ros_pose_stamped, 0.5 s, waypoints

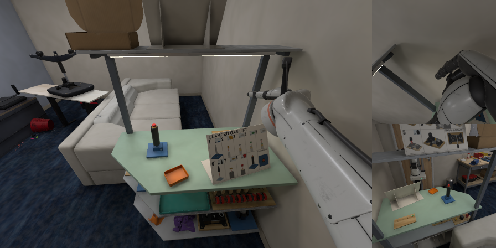R 579 -134 554, 95 15 -29, 14 -99 -5, 91, tips 22 -11 176, 22 140 178, 9 62 106, -15 57 94, -31 55 85. Base. Camera 29 162 769, 83 6 -56, 7 -100 0
pose: {position: {x: 0.5790, y: -0.1339, z: 0.5535}, orientation: {x: -0.801, y: -0.043, z: -0.594, w: 0.061}}
gripper: {position: 0.0909}
thumb: {thumb_x: 0.0215, thumb_y: -0.0115, thumb_z: 0.1761}
index: {index_x: 0.0218, index_y: 0.1396, index_z: 0.1783}
middle: {middle_x: 0.0086, middle_y: 0.0619, middle_z: 0.1060}
ring: {ring_x: -0.0145, ring_y: 0.0567, ring_z: 0.0936}
little: {little_x: -0.0305, little_y: 0.0553, little_z: 0.0855}
base: {forward: 0.0000, left: 0.0000, turn_left: 0.000}

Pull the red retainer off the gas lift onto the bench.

pose: {position: {x: 0.5790, y: -0.1341, z: 0.5534}, orientation: {x: -0.801, y: -0.043, z: -0.594, w: 0.061}}
gripper: {position: 0.0556}
thumb: {thumb_x: 0.0216, thumb_y: 0.0142, thumb_z: 0.1766}
index: {index_x: 0.0218, index_y: 0.1164, index_z: 0.1782}
middle: {middle_x: 0.0086, middle_y: 0.0616, middle_z: 0.1062}
ring: {ring_x: -0.0146, ring_y: 0.0567, ring_z: 0.0934}
little: {little_x: -0.0299, little_y: 0.0554, little_z: 0.0846}
